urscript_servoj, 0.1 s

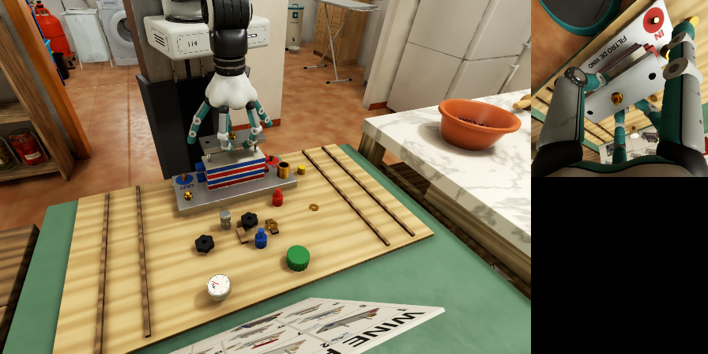R joints 15 23 129 0 28 -1, 447 -101 160, 0 0 -100, 97 -24 0, 53, tips 0 -37 146, 100 -33 140, 20 27 146, -19 27 146, -89 -29 145. Torso joints 754. Base. Camera 914 -370 481, -61 48 -63, 60 80 3
servoj([0.2581, 0.4054, 2.2474, 0.0015, 0.4878, -0.0142])
rq_move(169)
set_thumb([0.000, -0.037, 0.146])
set_index([0.100, -0.033, 0.140])
set_middle([0.020, 0.027, 0.146])
set_ring([-0.019, 0.027, 0.146])
set_little([-0.089, -0.029, 0.145])
set_torso([0.754])
set_base([0.000, 0.000, 0.0000])

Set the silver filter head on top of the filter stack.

servoj([0.2577, 0.4494, 2.2421, 0.0017, 0.4495, -0.0138])
rq_move(193)
set_thumb([0.000, -0.014, 0.137])
set_middle([0.021, 0.010, 0.141])
set_ring([-0.021, 0.009, 0.140])
set_little([-0.090, -0.029, 0.145])
